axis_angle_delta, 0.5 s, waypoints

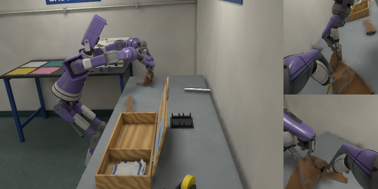R 596 63 999, -7 31 -95, 98 22 0, 0, tips 14 43 126, 16 54 126, 7 45 63, -10 43 56. L 573 165 999, -6 -6 -100, -71 70 0, 5, tips 15 -33 125, 15 -61 125, 6 -44 75, -10 -41 66. Base. Camera 795 -2041 1628, -12 92 -37, 99 11 -6

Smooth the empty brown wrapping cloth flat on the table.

right position: -1.0 -1.7 4.0; rotation: -0.83 -0.15 -0.53 3.0; thumb: 0.5 3.5 -1.7; index: 0.7 -3.6 -1.9; middle: 0.0 -0.1 0.0; ring: 0.0 0.0 0.0
left position: -0.5 0.3 3.8; rotation: -0.01 -0.01 1.00 7.4; gripper: 0.4; thumb: 0.0 0.0 0.0; index: 0.0 0.0 0.0; middle: 0.0 0.0 0.0; ring: 0.0 0.0 0.0
base: 0.0 0.0 0.0
